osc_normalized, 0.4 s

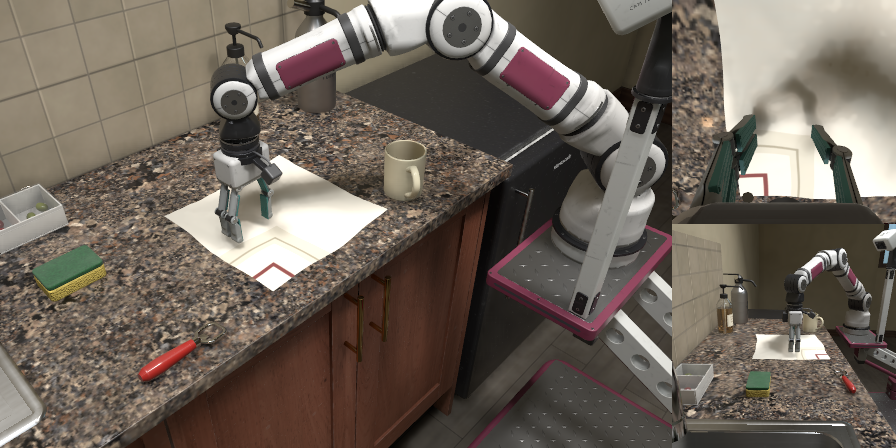R 735 495 33, 0 -1 -100, 6 -100 1, 70. Camera 14 989 669, 57 -56 -60, -71 -71 -1

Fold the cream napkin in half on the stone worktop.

[0.003, 0.001, -0.026, 0.000, 0.000, 0.000, -0.16]
